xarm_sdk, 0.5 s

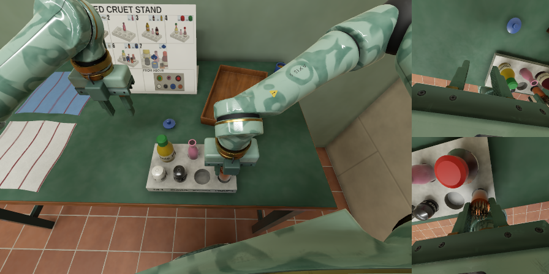R 322 -119 884, 0 0 -100, -27 -96 0, 33. L 514 111 975, 0 0 -100, -27 -96 0, 42. Base. Head -15 56. Camera 148 -18 1327, 54 -14 -83, -26 -97 0
right.set_servo_cartesian([321.7, -119.0, 884.1, -179.8, 0.0, -15.4])
right.set_gripper_position(255)
left.set_servo_cartesian([513.6, 111.1, 975.3, 180.0, 0.3, -15.7])
left.set_gripper_position(322)
base.move(0.0, 0.0, 0.0)
head.move(-15.0, 56.0)

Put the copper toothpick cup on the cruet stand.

right.set_servo_cartesian([319.7, -119.0, 874.3, -179.8, 0.0, -15.4])
right.set_gripper_position(217)
left.set_servo_cartesian([513.6, 111.0, 975.3, 180.0, 0.2, -15.7])
base.move(0.0, -0.1, 0.0)
